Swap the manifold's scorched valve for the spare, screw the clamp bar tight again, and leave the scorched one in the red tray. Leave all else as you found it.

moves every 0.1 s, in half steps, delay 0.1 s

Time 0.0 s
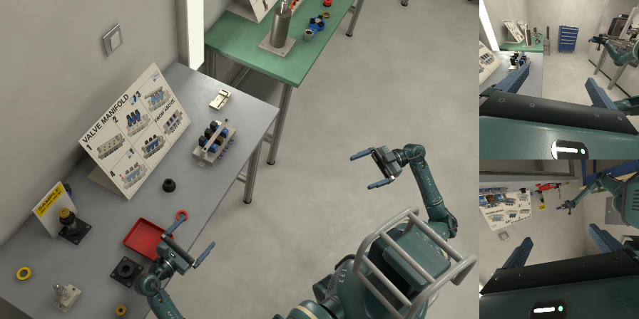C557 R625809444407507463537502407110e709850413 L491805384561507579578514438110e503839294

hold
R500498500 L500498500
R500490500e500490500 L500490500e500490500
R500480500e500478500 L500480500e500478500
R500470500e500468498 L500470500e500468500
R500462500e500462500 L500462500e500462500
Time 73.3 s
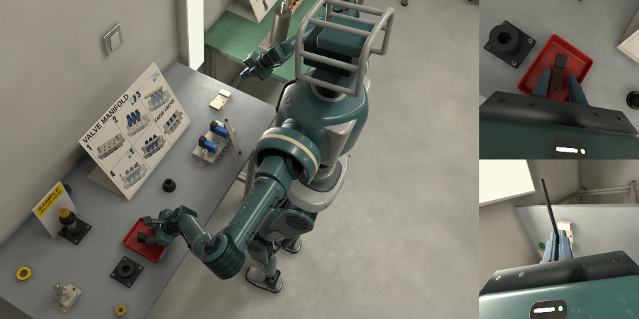C557 R525826567447582523575558467004e617755585 L449842394443582506511500599035e508747342

L506482496e504480500
L506482496
L508484498
L511474517
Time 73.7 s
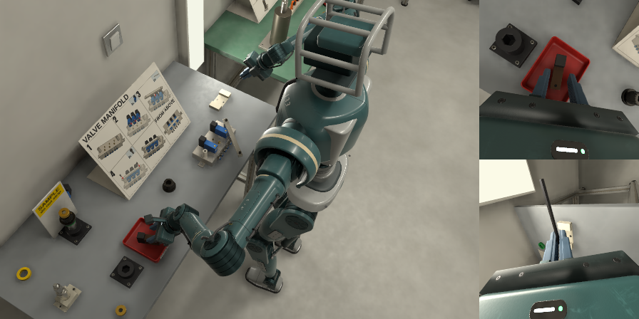C557 R525826567447582523575558467004e617755586 L450838394443582507511500599035e508742342

L515452547
L516444571
L515450585
L514458591
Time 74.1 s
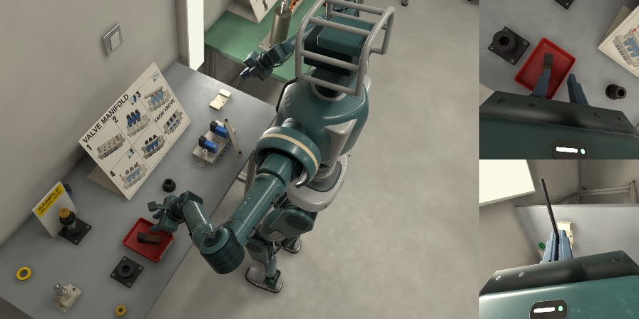C557 R525826567447582523575558467004e617755586 L453828405443582506511500599035e508746342

L512460591500498500500
L512458591
L512456593
L508468570500500500500
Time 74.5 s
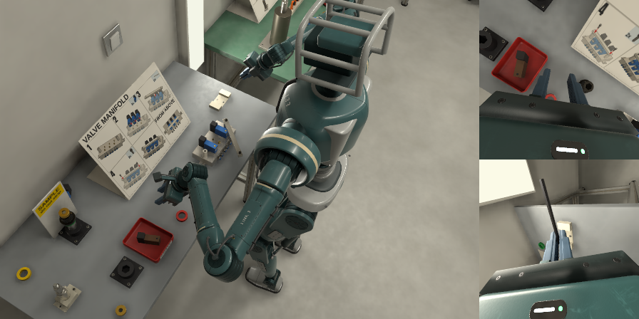C557 R525826567447582523575558467004e617755586 L455820423443582506511500599035e508772347

L504486530
hold
hold
hold
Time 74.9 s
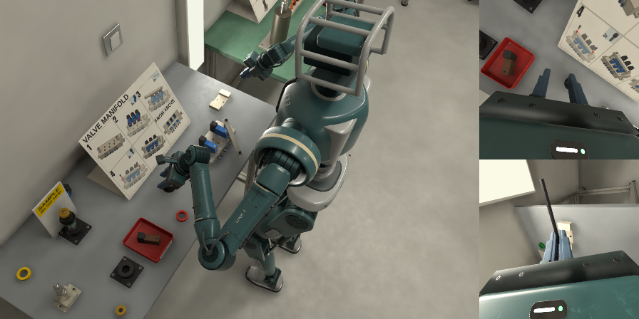C557 R525826567447582523575558467004e617755586 L456815432443582506511500599035e505782356

hold
hold
B500503497
B499508493
B499514489
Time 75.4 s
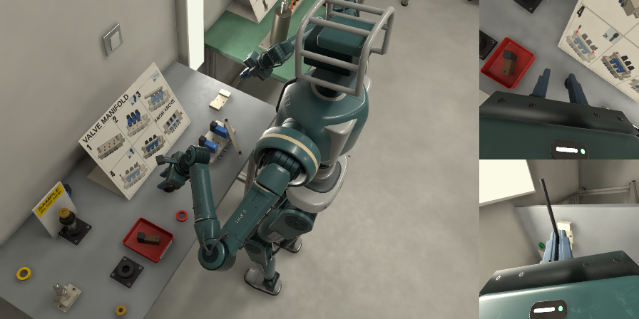C557 R526826566447582524574558466004e617755584 L456815432443582507511500599035e503782355

B500519486
B500524482
B500528479
B500530476
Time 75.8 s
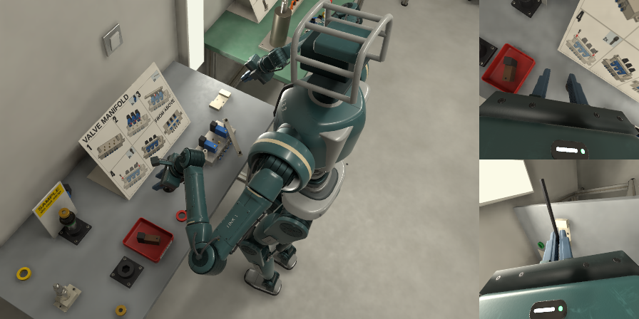C557 R527826561449582526573558463004e620755573 L451816430443582509516500599035e494782351

B500533474
B499535472
B499536472
B500536472
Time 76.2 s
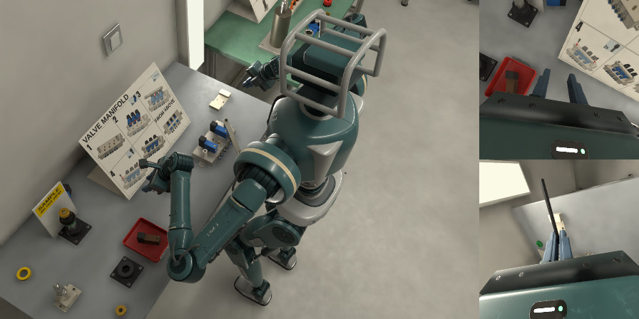C557 R529826552451582530569558457004e623755556 L443816428444582514524500597035e478782345

B500535472
B500533473
B500531475
B500529478
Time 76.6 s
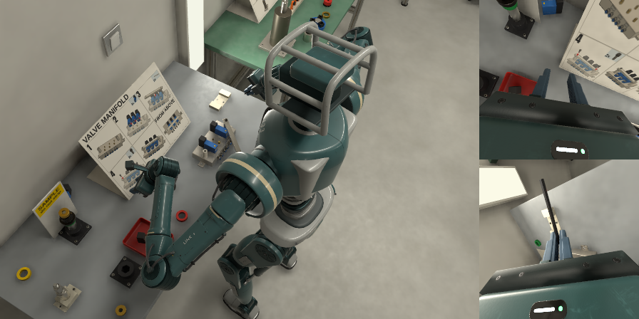C557 R530826544453582534566558452004e624755544 L435816426445582518531500595035e466782342

B500525481
B500520484
B500515487
B499510492
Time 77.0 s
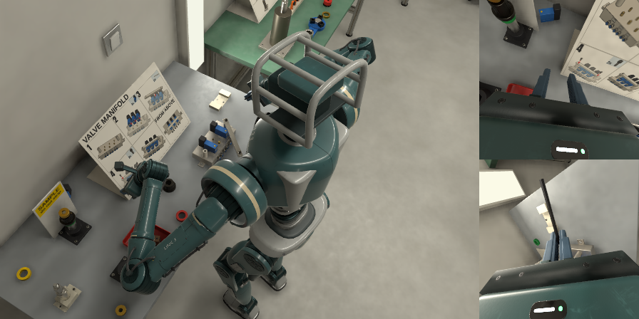C557 R530826537456582537563558448004e624755530 L428816426447582522537500593035e453782340

B499505496
hold
hold
hold
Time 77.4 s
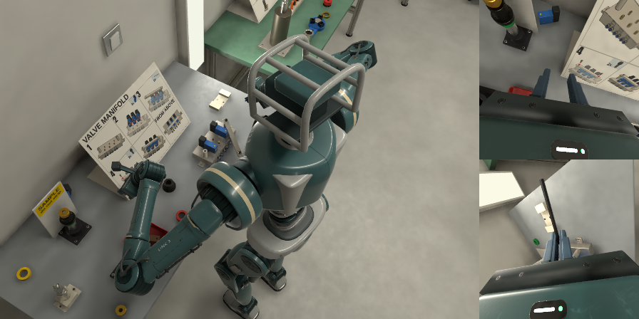C557 R531826536456582537562558447004e624755528 L427816426447582522539500592035e452782339

hold
L474492498478526501512
L448484497456554501500
L440480496450564499500
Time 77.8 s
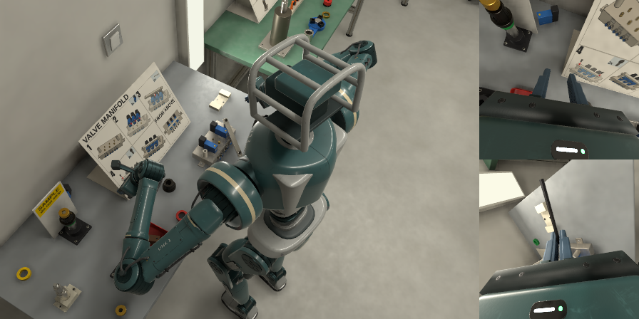C557 R531826536456582537562558447004e624755528 L423814425449584520551511586041e448778341

L440480496452566499500
L440480496454568497500
L442480498454568495500
L442482502457570493500
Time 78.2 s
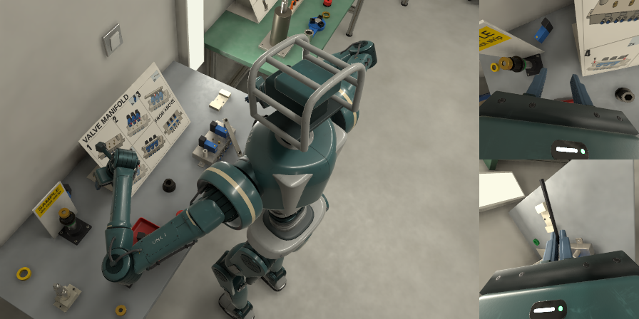C557 R531826536456582537562558447004e624755528 L411811424458590512581532549047e444773344

L440484506461568492500
L427486515474550496500
L414486527486528497500
L408490538494514498500
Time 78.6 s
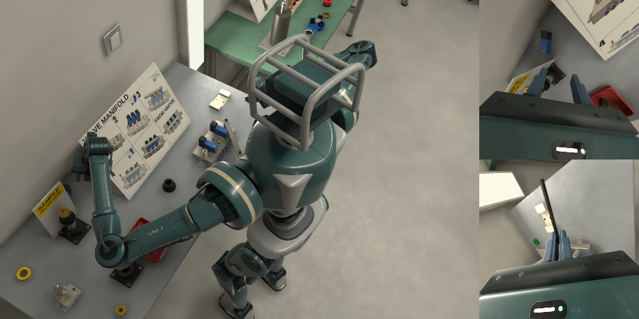C557 R531826536456582537562558447004e624755528 L394807427467594504594533495047e437771357

L411496544498508502500
L415506543500506502500
L422520539
L446544527
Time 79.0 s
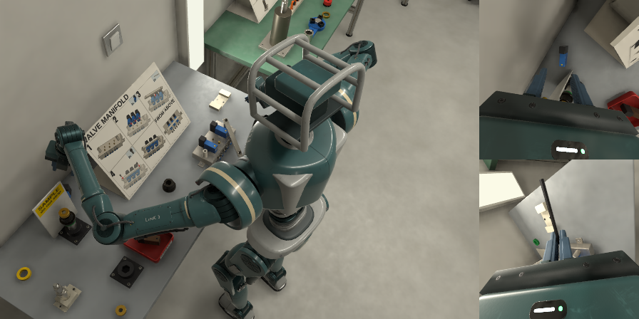C557 R531826536456582537562558447004e624755528 L375807435468595504594532488047e434769374

L471562512
L486572501
L494574498
L500570500
